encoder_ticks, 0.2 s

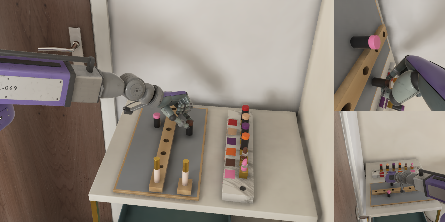R joints -47 73 58 -11 -18 -46, 538 479 876, 70 -5 -71, 7 100 0, 0, tips 16 33 121, 16 65 123, 7 33 70, -8 29 64, -17 31 56. Torso joints 690. Base. Camera 874 -530 1619, -31 77 -55, 93 37 0
1513,2875,58,1926,1849,1519,0,16,33,121,16,65,123,7,33,70,-8,29,64,-17,31,56,690,0,0,2048

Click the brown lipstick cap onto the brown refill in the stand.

1513,2870,60,1922,1854,1524,0,17,43,118,17,55,121,7,32,71,-8,29,63,-17,31,57,690,0,0,2048
